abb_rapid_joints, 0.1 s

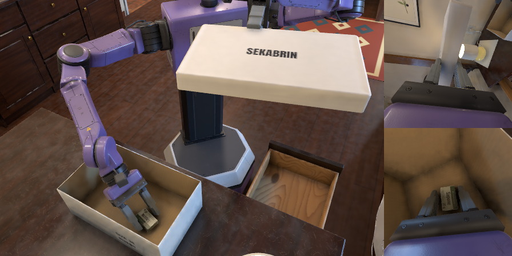R joints 110 62 55 80 115 39 -41, 673 -371 172, 61 36 -71, 50 -86 0, 49. L joints 115 32 103 111 28 68 -40, 530 -49 560, 85 -51 -9, -8 5 -100, 35. Torso joints 582. Camera 1093 -324 873, -70 15 -70, 26 96 -5
T_ROB_R: MoveAbsJ [109.9,62.1,55.0,79.6,115.0,38.8,-41.2], vmax, fine, tool0;
T_ROB_R: g_MoveTo 48.6;
T_ROB_L: MoveAbsJ [115.1,31.9,102.5,111.3,27.5,68.2,-40.0], vmax, fine, tool0;
T_ROB_L: g_MoveTo 34.6;
Set_torso [582.1];

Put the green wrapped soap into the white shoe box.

T_ROB_R: MoveAbsJ [110.1,62.1,54.9,79.7,114.9,39.0,-41.1], vmax, fine, tool0;
T_ROB_L: MoveAbsJ [115.1,31.9,102.5,111.5,27.2,68.2,-39.8], vmax, fine, tool0;
T_ROB_L: g_MoveTo 25.0;
